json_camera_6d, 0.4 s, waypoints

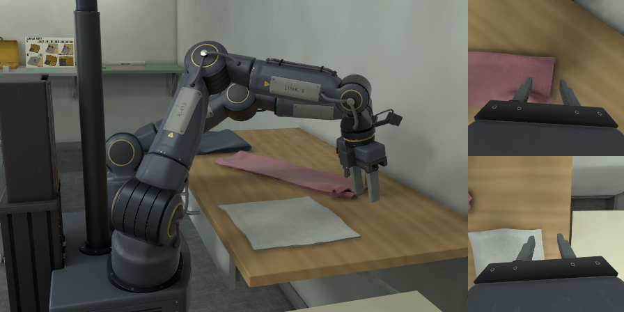R 289 78 1054, 21 91 36, 37 27 -89, 45. L 352 59 1370, 13 81 57, 73 31 -61, 56. Base. Camera 1354, 3 -96 -28
{"right": {"position": [0.289, 0.078, 1.054], "rotation": [0.906, -0.324, 0.274, 0.365, 0.269, -0.891], "gripper": 0.045}, "left": {"position": [0.352, 0.059, 1.370], "rotation": [0.675, -0.493, 0.549, 0.726, 0.309, -0.614], "gripper": 0.056}, "base": [0.000, 0.000, 0.000]}

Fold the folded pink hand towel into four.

{"right": {"position": [0.289, 0.078, 1.054], "rotation": [0.906, -0.324, 0.274, 0.365, 0.269, -0.891], "gripper": 0.045}, "left": {"position": [0.349, 0.090, 1.382], "rotation": [0.675, -0.493, 0.549, 0.726, 0.309, -0.614], "gripper": 0.056}, "base": [0.000, 0.000, 0.000]}
